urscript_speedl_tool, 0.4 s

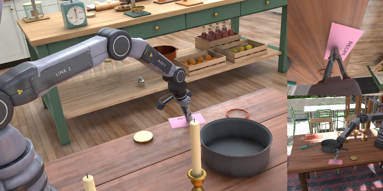R 100 614 1062, 22 96 17, -61 0 79, 0. Camera 1394, -5 43 90, 99 11 0

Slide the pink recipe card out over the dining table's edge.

speedl(in_tool([0.057, 0.045, -0.015, 0.02, 0.16, 0.00]), a=5)
rq_move(255)
